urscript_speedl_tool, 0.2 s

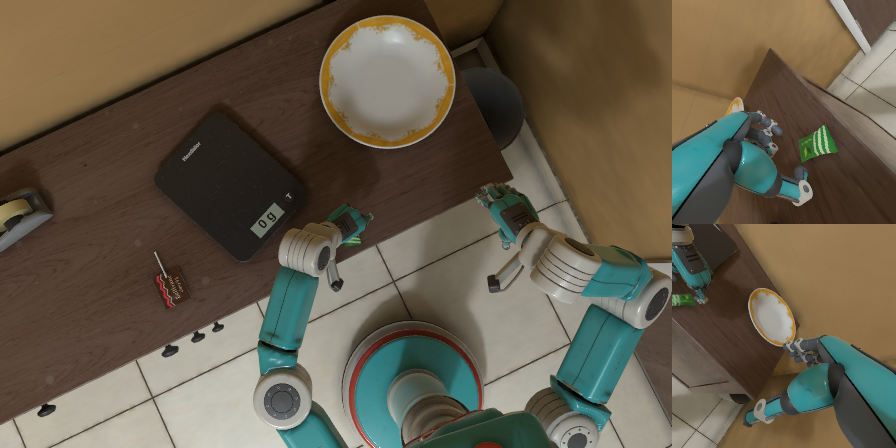R 215 836 69, 0 100 0, -43 0 90, 63, tips 10 -8 81, 14 69 82, 3 70 83, -8 70 80, -19 69 68. L 19 1011 71, -6 100 8, -84 0 -54, 24, tips 10 -7 73, 11 -54 73, 4 -29 48, -7 -27 43, -14 -26 39. Camera 1045, 0 100 8, 100 0 0

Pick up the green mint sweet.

speedl(in_tool([0.000, 0.000, 0.000, 0.00, 0.00, 0.00]), a=5) # right
rq_move(0) # right
set_thumb([0.000, 0.000, 0.000]) # right
set_index([0.000, 0.000, 0.000]) # right
set_middle([0.000, 0.000, 0.000]) # right
set_ring([0.000, 0.000, 0.000]) # right
set_little([0.000, 0.000, 0.000]) # right
speedl(in_tool([0.025, 0.001, 0.049, 0.00, 0.00, 0.00]), a=5) # left
rq_move(144) # left
set_thumb([0.000, 0.000, 0.000]) # left
set_index([0.000, 0.000, 0.000]) # left
set_middle([0.000, 0.000, 0.000]) # left
set_ring([0.000, 0.000, 0.000]) # left
set_little([0.000, 0.000, 0.000]) # left
